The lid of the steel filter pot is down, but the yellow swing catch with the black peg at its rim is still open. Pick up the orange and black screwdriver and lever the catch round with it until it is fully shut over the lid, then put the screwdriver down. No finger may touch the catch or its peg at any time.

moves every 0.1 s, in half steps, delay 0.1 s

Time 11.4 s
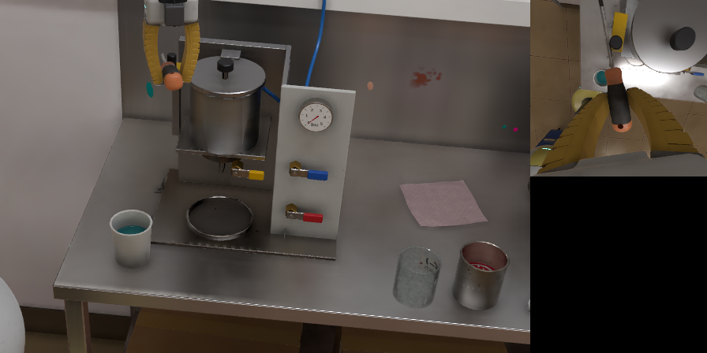C534 R473685596500600500597500525029e418574515

R538500506500482498500
R537500510500482498500
R536500514500484498500
R533500516500484500500
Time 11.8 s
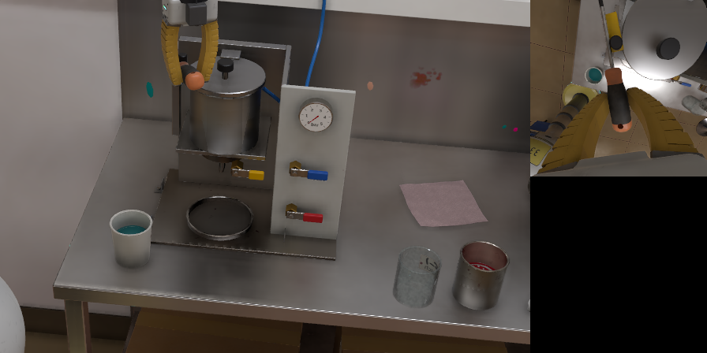C534 R482685598500600500592500539029e421577518

R531498519502482500500
R528500523502482498500
R527500524500484498500
R525500526500484500500
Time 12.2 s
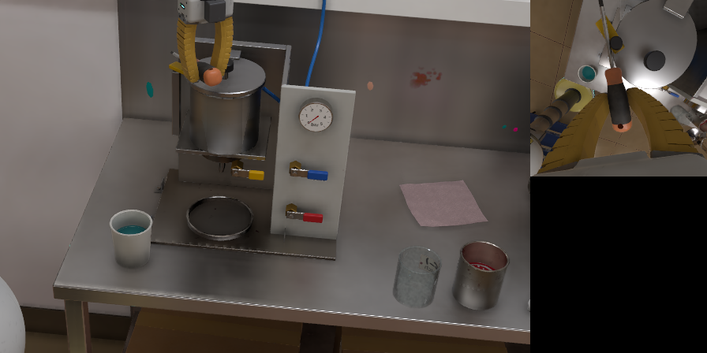C534 R488685602500600499586500552029e425580521

R519500525500484500500
R516500522502486498500
R510500521502492498500
R508500518502496500500
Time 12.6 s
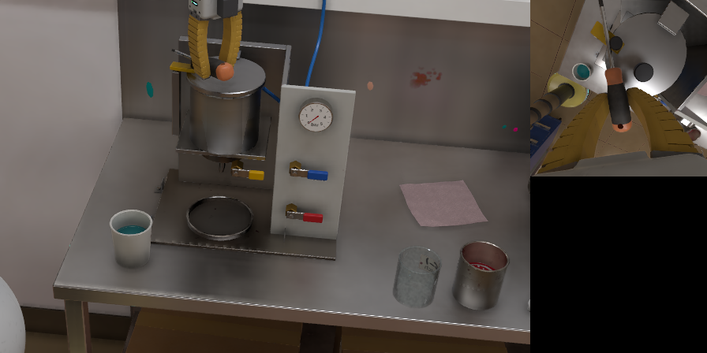C534 R490685606500600500581500559029e427584524

R506500511
hold
hold
R498492489500504498500
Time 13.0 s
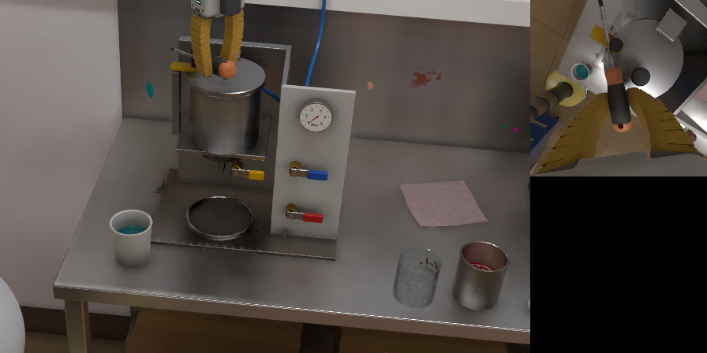C534 R491685608500600500579500561029e428585525

R489482477502500500500
R467476472503486503500
R452480475505472505500
R464510469505466505500
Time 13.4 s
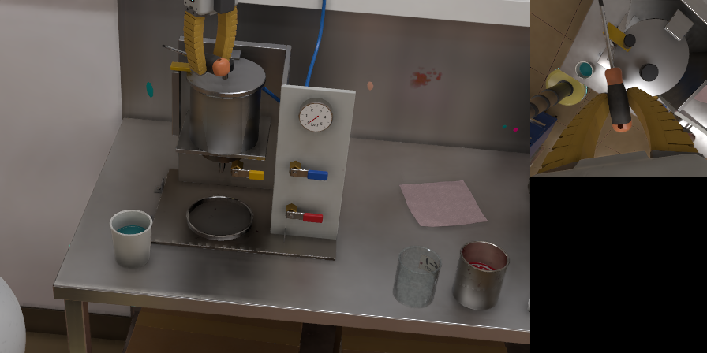C534 R485681603499600502573499568029e424579520

R489542459505464507500
R518566447505466507500
R534578440503468507500
R539582443501470504500
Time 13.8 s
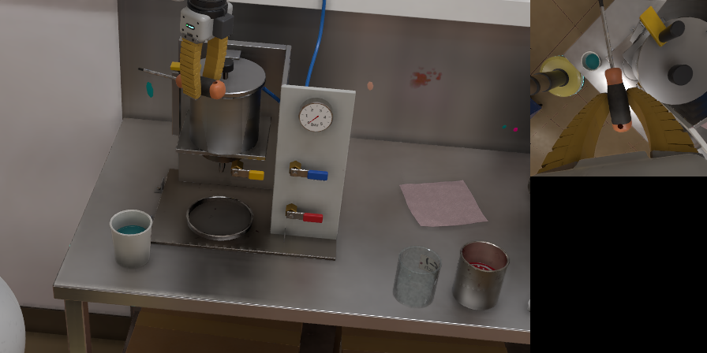C534 R486693592493600505553499585029e427579517

R543584446502470502500
R544588450502470502500
R541590454499470504500
R538594459499472504500
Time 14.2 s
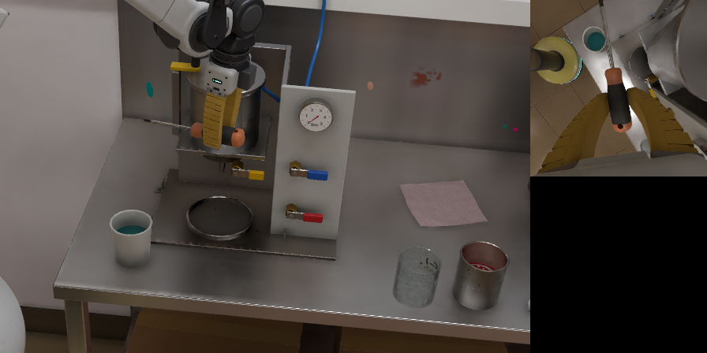C534 R495712581490599504533499594029e438588520

R536596465500474502500
R532600468500478500500
R528602473500482500500
R523602480500486502500
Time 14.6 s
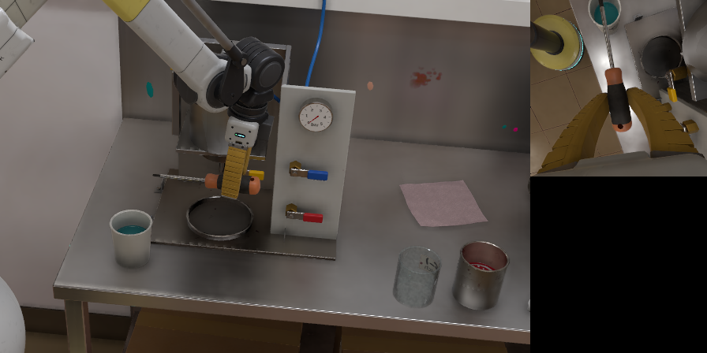C534 R502734575488599503517499599029e449601523

R518604485500488502500
R513606488500490502500
R510604490500492500500
R508606492500494500500
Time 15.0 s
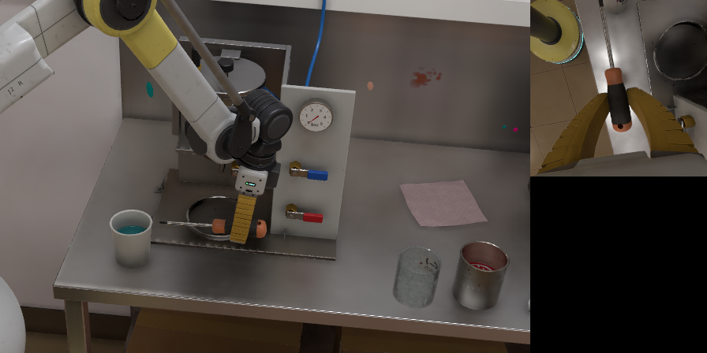C534 R505757572487599502509499600029e458619527

R506602493500496500500
R505588497
R502568498500498500500
R500546500
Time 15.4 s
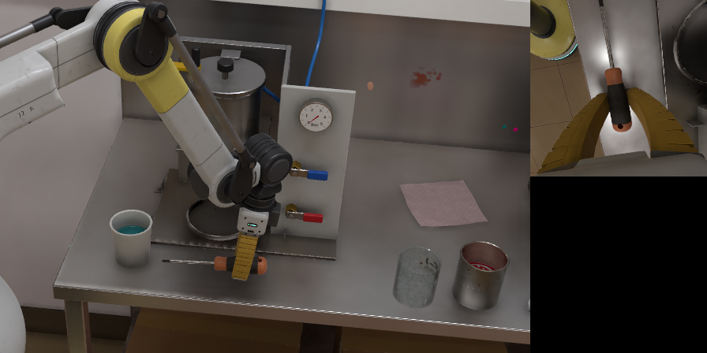C534 R506776571486599502507499600029e462636529

R500530500
R500514500
hold
hold
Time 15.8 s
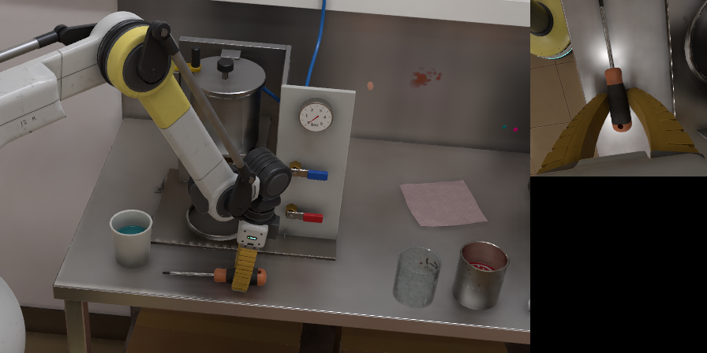C534 R506780571487599502507499600029e462640530

R500500500498500500520
hold
R500500502500500500500
hold
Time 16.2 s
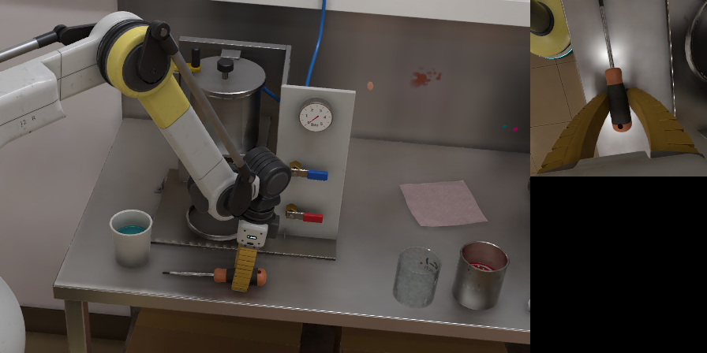C534 R506780571487599501507500600044e462640530

R500500500
hold
R500492498
R502478498
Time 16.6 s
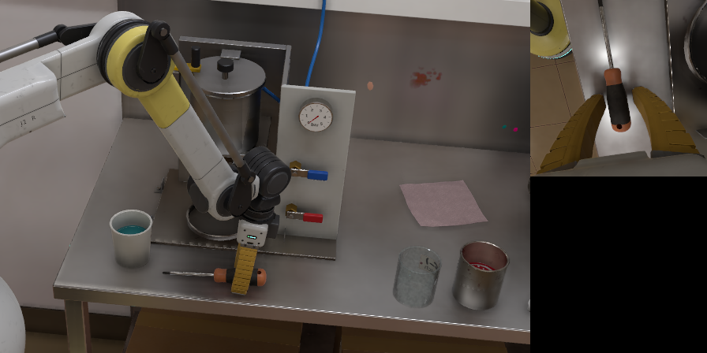C534 R506780571487599501507500600049e462639530

R506454499
R510430500
R513414499
R513410499
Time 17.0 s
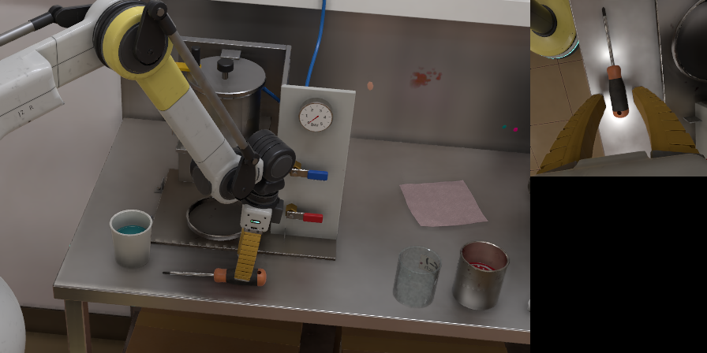C534 R509764571487599501507500600049e461628528

R510424500
R508444500
R504464499
hold
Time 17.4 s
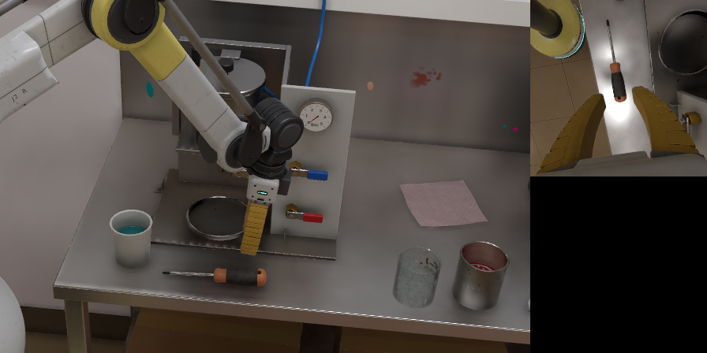C534 R510753570487599501507500600049e459618525

hold
hold
hold
hold
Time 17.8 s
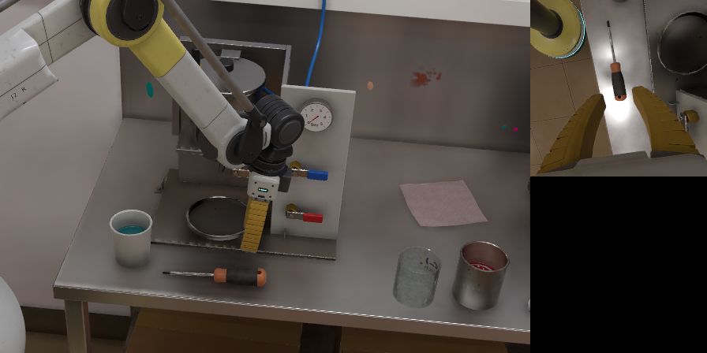C534 R510753570487599501507500600049e459618525

hold
hold
hold
hold
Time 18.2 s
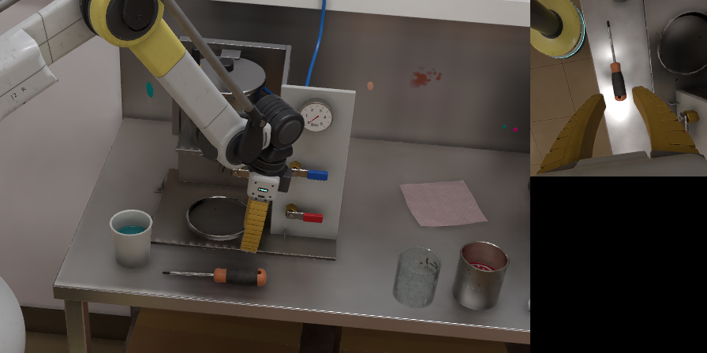C534 R510753570487599501507500600049e459618525

done
